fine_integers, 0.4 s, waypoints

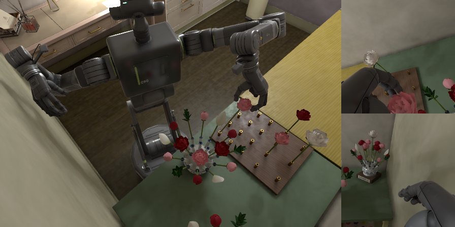R 94 -376 419, 26 44 -86, 96 -10 25, 96, tips 15 -12 123, 21 106 124, 4 106 125, -13 107 122, -28 104 102. L 391 251 448, -1 -24 -97, -77 -61 16, 51, tips 14 -14 125, 23 -80 125, 6 -80 125, -10 -43 56, -22 -42 51. Base. Camera 734 -155 1092, -53 18 -83, 37 93 -3
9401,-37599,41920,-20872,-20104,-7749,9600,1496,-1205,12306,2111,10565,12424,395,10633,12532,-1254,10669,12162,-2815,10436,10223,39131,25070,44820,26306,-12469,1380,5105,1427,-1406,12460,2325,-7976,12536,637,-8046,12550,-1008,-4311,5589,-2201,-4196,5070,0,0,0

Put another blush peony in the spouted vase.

9377,-37545,41942,-20868,-20096,-7756,9600,1492,-1200,12307,2112,10562,12425,393,10631,12533,-1256,10666,12164,-2816,10434,10224,39128,20626,37631,25231,-13782,1828,3593,1431,-2871,12268,2304,-7359,12482,587,-7292,12431,-1020,-4336,5580,-2141,-4138,5119,3,0,0
